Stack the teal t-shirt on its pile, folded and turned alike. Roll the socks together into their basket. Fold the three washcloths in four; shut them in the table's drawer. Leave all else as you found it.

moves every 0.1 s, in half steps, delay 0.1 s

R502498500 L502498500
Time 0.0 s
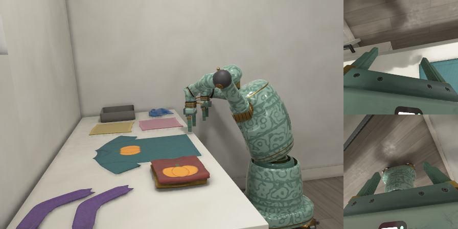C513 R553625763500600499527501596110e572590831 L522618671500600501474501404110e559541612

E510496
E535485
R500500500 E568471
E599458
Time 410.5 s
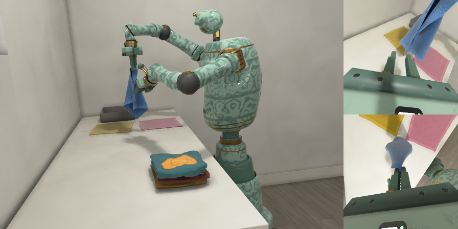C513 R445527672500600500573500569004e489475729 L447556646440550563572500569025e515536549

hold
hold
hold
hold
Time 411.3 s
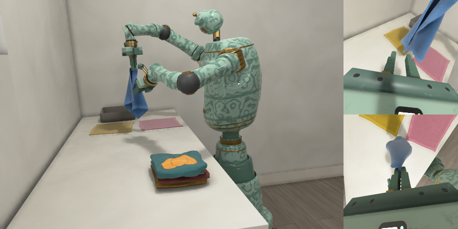C513 R445527672500600500573500569004e489475729 L447556646440550563572500569025e515536549

hold
hold
hold
hold
hold
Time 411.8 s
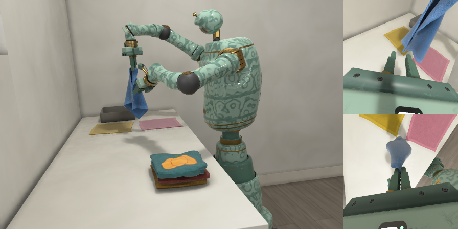C513 R445527672500600500573500569004e489475729 L447556646440550563572500569025e515536549

hold
hold
hold
hold
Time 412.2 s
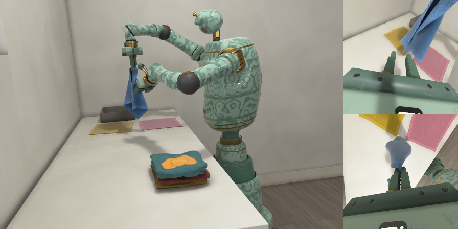C513 R445527672500600500573500569004e489475729 L447556646440550563572500569025e515536549

hold
hold
hold
hold
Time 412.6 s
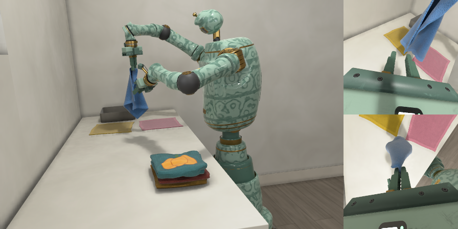C513 R445527672500600500573500569004e489475729 L447556646440550563572500569025e515536549

hold
hold
L501504506
L498508514e490500511
L495512521
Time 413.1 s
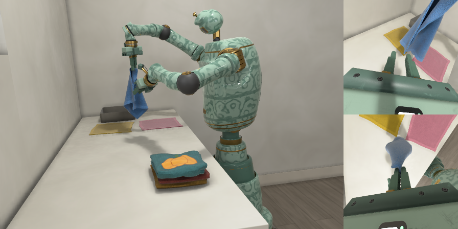C513 R445527672500600500573500569004e489475729 L447557647441550563572500569025e514537549

L492512525
L492516527500502502500
L490516527
L488516524
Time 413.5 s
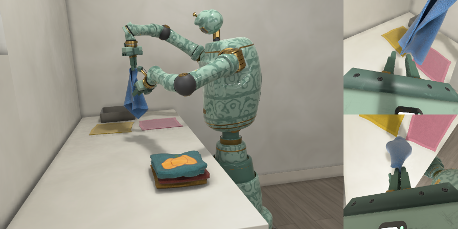C513 R445527672500600500573500569004e489475729 L445560652441550563573501568025e511538553

L486516522
L484516522
L481514519
L483510516
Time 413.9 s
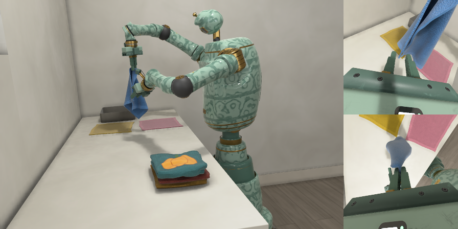C513 R445527672500600500573500569004e489475729 L442564657441550563573501568025e509541558

L488508510
hold
hold
hold
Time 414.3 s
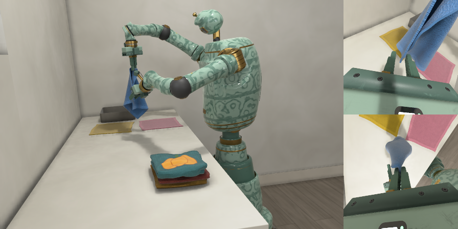C513 R445527672500600500573500569004e489475729 L440565659441550563573501568025e507542561

L500498500
hold
L500498500502500500497
L500494502
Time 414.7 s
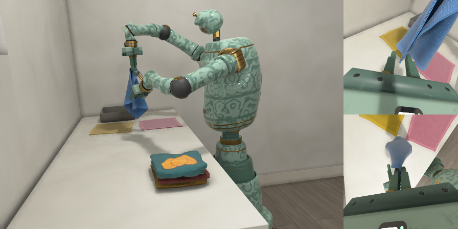C513 R445527672500600500573500569004e489475729 L439565659441550563573501568023e507542561

L500492502500498500500
L498492502
L498494502500498498500
hold
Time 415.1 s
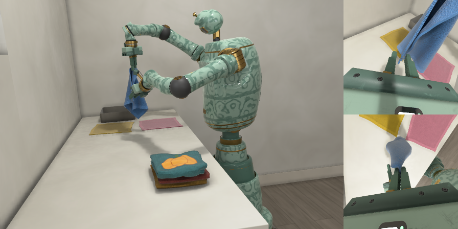C513 R445527672500600500573500569004e489475729 L439564660440550563572500569022e507542561

L502496500500500500497
hold
L502498500500500500493
hold
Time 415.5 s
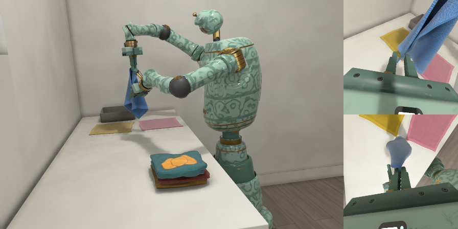C513 R445527672500600500573500569004e489475729 L439564660440550563572500569013e506542561

hold
L502500500500500500496
hold
L500500500500500500497
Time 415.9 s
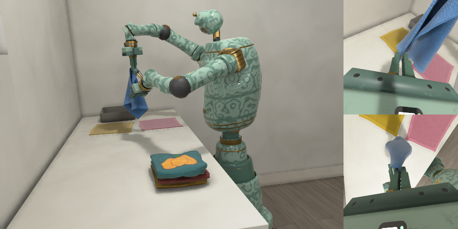C513 R445527672500600500573500569004e489475729 L439564660440550563572499569008e506542561

L500498500
hold
hold
hold
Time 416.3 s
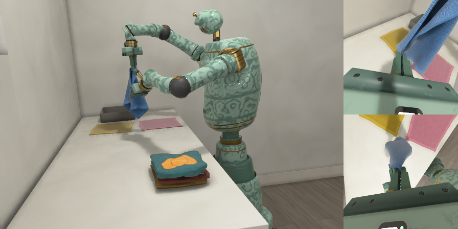C513 R445527672500600500573500569004e489475729 L439564660440550563572499569003e506542562

hold
hold
hold
hold
